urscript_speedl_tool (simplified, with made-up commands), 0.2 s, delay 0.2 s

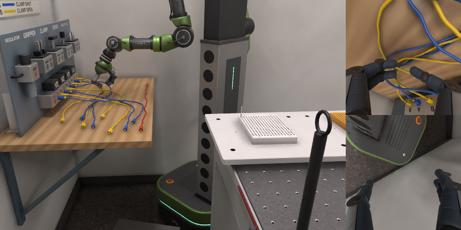R 325 723 1723, -37 92 15, -89 -40 22, 126, tips 0 -75 146, 12 74 147, -12 74 147. L -368 432 1505, -11 95 28, -75 11 -66, 23, tips 0 21 130, 12 -19 130, -12 -20 130. Base. Camera 1346, 0 37 93, 100 1 0

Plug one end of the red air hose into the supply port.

right: speedl(in_tool([0.000, 0.000, 0.000, 0.00, 0.00, 0.00]), a=5)
right: rq_move(0)
right: set_thumb([0.000, 0.000, 0.000])
right: set_index([0.000, 0.000, 0.000])
right: set_middle([0.000, 0.000, 0.000])
left: speedl(in_tool([-0.006, -0.036, 0.008, 0.01, -0.01, 0.07]), a=5)
left: rq_move(208)
left: set_thumb([0.000, 0.000, 0.000])
left: set_index([0.000, 0.000, 0.000])
left: set_middle([0.000, 0.000, 0.000])
set_base([0.000, 0.000, 0.00])
